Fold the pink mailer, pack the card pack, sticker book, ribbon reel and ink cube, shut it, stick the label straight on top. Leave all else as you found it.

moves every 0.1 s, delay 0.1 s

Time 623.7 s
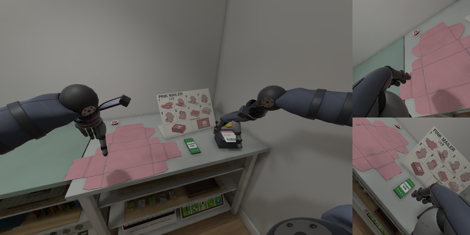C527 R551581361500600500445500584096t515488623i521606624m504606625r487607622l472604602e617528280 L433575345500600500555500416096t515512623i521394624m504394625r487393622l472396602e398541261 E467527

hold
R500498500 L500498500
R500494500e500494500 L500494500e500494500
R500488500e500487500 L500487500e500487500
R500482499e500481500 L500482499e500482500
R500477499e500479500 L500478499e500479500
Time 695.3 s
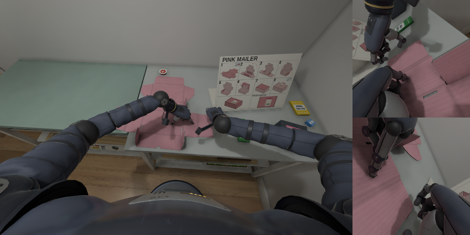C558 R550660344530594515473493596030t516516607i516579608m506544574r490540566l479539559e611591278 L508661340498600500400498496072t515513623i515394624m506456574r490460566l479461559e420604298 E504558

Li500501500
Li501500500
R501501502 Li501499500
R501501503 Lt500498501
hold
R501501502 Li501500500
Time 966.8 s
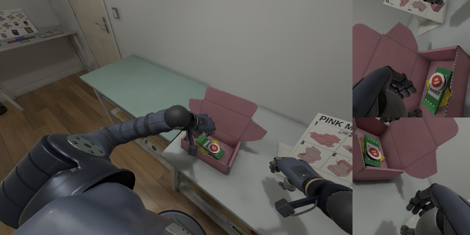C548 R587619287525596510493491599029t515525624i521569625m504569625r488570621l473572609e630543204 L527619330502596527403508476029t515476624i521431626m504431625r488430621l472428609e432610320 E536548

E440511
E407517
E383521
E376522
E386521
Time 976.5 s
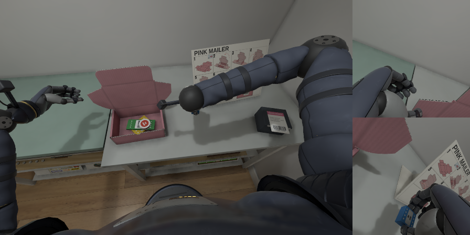C557 R518617337528596503500497600028t515526624i520569625m504569625r488563621l473564609e581547323 L402597339568556548558500418029t515476624i521431626m504431625r488430621l472428609e388611226 E491556

R447499488500490501500e452504509
R447499490500491500500e452503507
R447501492500491500500e453503503
R446500496500490501500e455502500
R446501501500490501500e458501498
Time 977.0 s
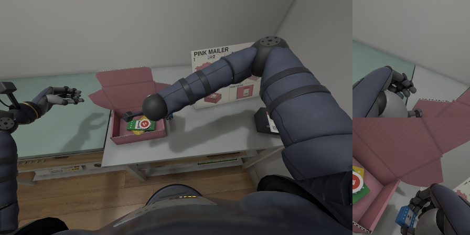C557 R488617332527596507482497598028t515526624i520569625m504569625r488563621l473564609e554550327 L402598339567556548558500418029t515476624i521431626m504431625r488430621l472428609e388612226 E491556

R446502503500491501500
R446502505500491501500
R446503506500490501500e464518491
R446503506501490501500e466533488
R451503505501491501500e469535486
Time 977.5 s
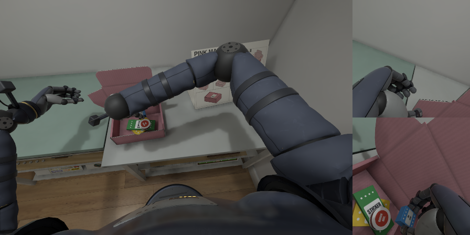C557 R455618334525596512463498593028t515526624i520569625m504569625r488563621l473564609e528557323 L402598339567556548558500418029t515476624i521431626m504431625r488430621l472428609e388611226 E491556

R471502504e481522490
R491501502
hold
hold
hold
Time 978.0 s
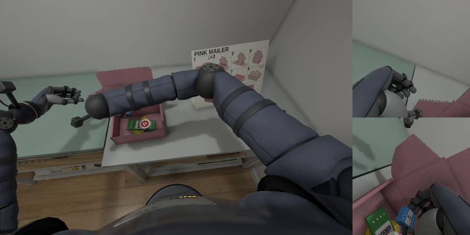C557 R444619335524596514458497591028t515526624i520569625m504569625r488563621l473564609e523563320 L402598339568556548558500418029t515476624i521431626m504431625r488430621l472428609e388612226 E491556

hold
R500520500e501525495
R501539500t501528490i500481495e503546489
R502545500e504549486
R501539500e503541485
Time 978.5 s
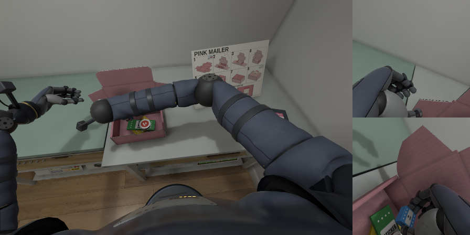C557 R444628335523596514458497591028t515526624i520569625m504569625r488563621l473564609e524573318 L402598339568556548558500418029t515476624i521431626m504431625r488430621l472428609e388612226 E491556

R501531500e502532486
R500522499t502521493i500486496m500491497e501519490
R501512499t500507498i500495499m500497499e500508496
R500504500500499500500t500499500i500501500m500501500r500501500l500501500e500502499
R500502500t500499500i500503500m500502500r500503500l500503500
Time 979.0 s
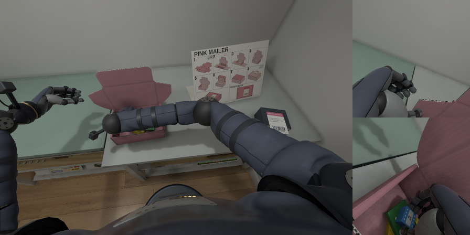C557 R445642335523596515458496591029t514525624i520569626m504569625r488563621l473564609e525587312 L402598339567556548558500418029t515476624i521431626m504431625r488430621l472428609e388612226 E491556

Rt500498500i500503500m500503500r500504500l500504500
Rt500497500i500504500m500504500r500505500l500505500
Rt501491500i500508500m500507500r500511500l500512500
Rt501494501i500508500m500504500r500510500l500511500
hold
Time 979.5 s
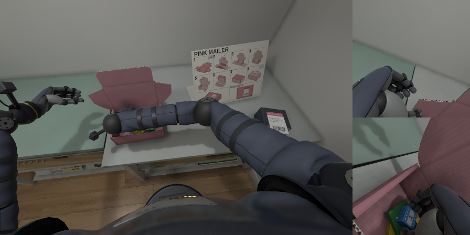C557 R445643335523596515457497590040t514520624i520575626m504575626r488570621l473572610e525588312 L402598339568556548558500418029t515476624i521431626m504431625r488430621l472428609e388612226 E491556

Ri501500500
Ri501498500
Ri500497500
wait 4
R501499499
hold
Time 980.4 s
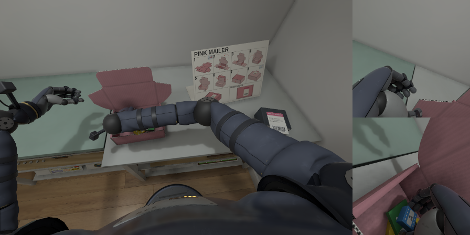C557 R445643335523596514457497590046t515516625i521577626m504577626r488577621l473579610e525587312 L402598339568556548558500418029t515476624i521431626m504431625r488430621l472428609e388612226 E491556

hold
hold
R500485501
R500468500
R500456500
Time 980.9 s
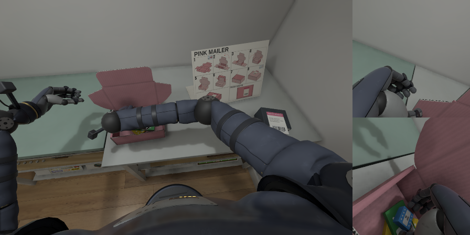C557 R445638335523596515457497590046t515516625i521577626m504577626r488577621l473579610e525587313 L402598339568556548558500418029t515476624i521431626m504431625r488430621l472428609e388612226 E491556

R505453500500501501500t500505500i500495500m500495500r500496500l499498500
R524464501499504506500t500506500i500494500l499497500e527482518
R545478502498506512500t500506500i500494500m500495500r500496500l500497500e554488521
R557485503498507515500t500502500i500498500m500499500r500496500l500494500e569498515
R559486502498508516500t500508498i500495499m500497499e571504506
